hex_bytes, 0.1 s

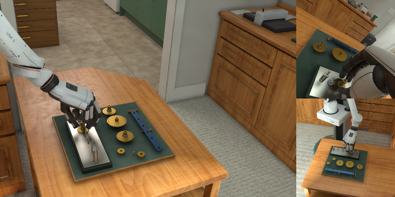R -191 719 958, 6 100 3, 98 -7 16, 24, tips 21 46 176, 34 90 178, 9 91 177, -14 57 89, -31 56 80. Base. Camera 792, 4 53 85, 100 -7 0

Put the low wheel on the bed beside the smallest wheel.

800800800800800800D5F8008008008008008008008008008007F581580F7F9813800800800
